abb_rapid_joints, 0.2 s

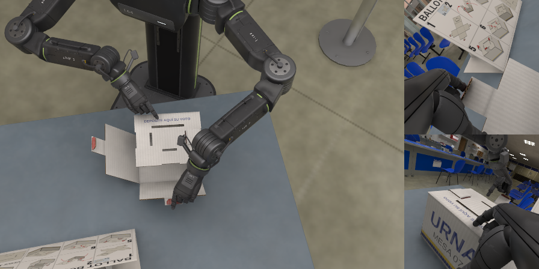R joints 69 25 -78 121 52 -52 55, 388 126 141, -15 41 -90, 65 73 22, 53, tips 12 -4 104, 13 85 104, 5 37 63, -8 33 55, -18 33 50. L joints 94 60 -97 87 81 -51 23, 615 323 141, -1 -5 -100, -99 15 0, 53, tips 12 4 105, 12 -86 105, 6 -37 62, -8 -34 55, -18 -33 50. Torso joints 664. Base. Camera 1065 474 1489, -43 -11 -90, -36 93 6
T_ROB_R: MoveAbsJ [68.6,24.6,-78.4,120.7,51.6,-51.8,54.9], vmax, fine, tool0;
T_ROB_R: g_MoveTo 52.8;
T_ROB_R: Set_thumb [12.4,-4.4,104.3];
T_ROB_R: Set_index [13.1,85.4,104.5];
T_ROB_R: Set_middle [5.4,36.7,62.5];
T_ROB_R: Set_ring [-8.0,33.5,55.2];
T_ROB_R: Set_little [-18.2,33.1,49.6];
T_ROB_L: MoveAbsJ [94.1,60.4,-96.8,87.2,81.1,-51.1,23.3], vmax, fine, tool0;
T_ROB_L: g_MoveTo 53.3;
T_ROB_L: Set_thumb [12.4,4.5,104.7];
T_ROB_L: Set_index [11.6,-86.2,104.6];
T_ROB_L: Set_middle [5.5,-36.8,62.2];
T_ROB_L: Set_ring [-8.1,-33.7,55.4];
T_ROB_L: Set_little [-17.6,-33.1,49.7];
Set_torso [664.0];
Set_base [0.0,0.0,0.0];

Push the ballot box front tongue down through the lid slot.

T_ROB_R: MoveAbsJ [68.7,24.3,-78.6,120.1,52.3,-52.0,54.6], vmax, fine, tool0;
T_ROB_R: g_MoveTo 50.4;
T_ROB_R: Set_thumb [12.2,-4.2,104.4];
T_ROB_R: Set_index [11.7,79.8,105.3];
T_ROB_R: Set_middle [4.7,36.3,62.4];
T_ROB_R: Set_ring [-8.1,33.4,55.3];
T_ROB_R: Set_little [-18.1,33.1,49.6];
T_ROB_L: MoveAbsJ [97.0,64.9,-96.0,98.3,78.2,-55.7,30.1], vmax, fine, tool0;
T_ROB_L: g_MoveTo 51.8;
T_ROB_L: Set_thumb [12.2,4.2,104.7];
T_ROB_L: Set_index [12.5,-83.2,106.0];
T_ROB_L: Set_middle [5.5,-36.8,62.3];
T_ROB_L: Set_ring [-8.1,-33.7,55.5];
T_ROB_L: Set_little [-17.4,-33.1,49.7];
